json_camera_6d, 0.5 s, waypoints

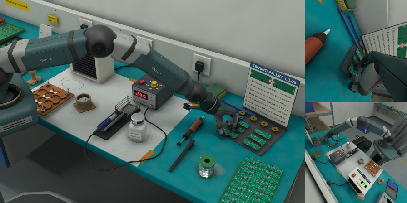R 285 119 1365, 29 93 21, 81 -36 46, 10, tips 17 29 107, 18 64 108, 7 44 66. Base. Camera 917, 0 -80 -60
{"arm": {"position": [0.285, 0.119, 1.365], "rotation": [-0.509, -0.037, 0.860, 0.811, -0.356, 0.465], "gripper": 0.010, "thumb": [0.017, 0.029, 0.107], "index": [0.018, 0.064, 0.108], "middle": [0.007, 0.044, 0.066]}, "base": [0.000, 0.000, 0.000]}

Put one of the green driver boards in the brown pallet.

{"arm": {"position": [0.283, 0.120, 1.367], "rotation": [-0.416, -0.231, 0.880, 0.894, -0.285, 0.347], "gripper": 0.007, "thumb": [0.017, 0.031, 0.106], "index": [0.018, 0.061, 0.107], "middle": [0.007, 0.044, 0.066]}, "base": [0.000, 0.000, 0.000]}
